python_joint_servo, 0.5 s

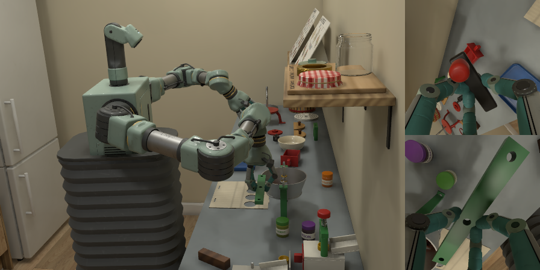R joints 79 35 -77 108 -139 122 35, 476 -150 172, 1 1 -100, -99 11 -1, 16, tips 0 -26 146, 6 10 141, -6 10 141. L joints 88 71 -84 131 -160 105 -100, 496 382 255, 59 23 -77, -42 -73 -54, 13, tips 0 22 146, 6 -9 141, -6 -9 141. Torso joints 449. Base. Camera 403 -1548 800, -7 95 -30, 100 5 -6
right.servo_j([1.374, 0.611, -1.338, 1.877, -2.435, 2.135, 0.612])
right.gripper.move(0.016)
right.move_thumb(0.000, -0.026, 0.146)
right.move_index(0.006, 0.010, 0.141)
right.move_middle(-0.006, 0.010, 0.141)
left.servo_j([1.535, 1.241, -1.467, 2.289, -2.797, 1.837, -1.741])
left.gripper.move(0.013)
left.move_thumb(0.000, 0.022, 0.146)
left.move_index(0.006, -0.009, 0.141)
left.move_middle(-0.006, -0.009, 0.141)
torso.move(0.449)
base.move(0.000, 0.000, 0.000)

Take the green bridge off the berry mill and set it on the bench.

right.servo_j([1.115, 0.774, -1.369, 1.950, -2.527, 1.910, 0.631])
right.gripper.move(0.015)
right.move_thumb(0.000, 0.012, 0.121)
right.move_index(0.000, -0.017, 0.128)
right.move_middle(0.000, -0.017, 0.128)
left.servo_j([1.535, 1.240, -1.467, 2.287, -2.797, 1.836, -1.741])
left.gripper.move(0.020)
left.move_thumb(0.000, -0.011, 0.125)
left.move_index(-0.019, 0.011, 0.117)
left.move_middle(0.018, 0.011, 0.118)
